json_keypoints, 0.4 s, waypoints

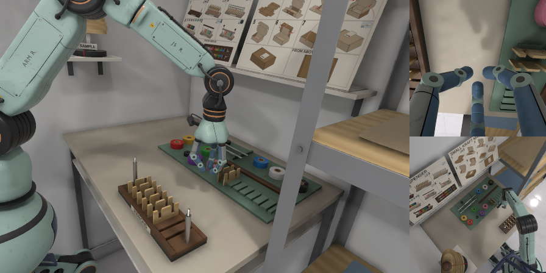R 413 -252 98, 0 1 -100, 92 -40 -1, 17, tips 0 -16 147, 14 8 147, -14 8 147. Base. Camera -11 -727 450, 60 71 -37, 78 -62 8
{"arm": {"points": [413.5, -252.7, 218.0, 396.2, -244.4, 98.1, 429.8, -259.1, 97.8], "thumb": [0.0, -16.4, 146.8], "index": [14.2, 8.5, 146.7], "middle": [-14.0, 8.0, 146.6]}, "base": [0.0, 0.0, 0.000]}

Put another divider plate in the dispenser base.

{"arm": {"points": [463.5, -239.2, 215.7, 455.7, -223.4, 95.6, 472.6, -255.8, 95.8], "thumb": [0.0, -16.0, 146.8], "index": [13.5, 8.3, 146.1], "middle": [-14.0, 7.9, 146.7]}}
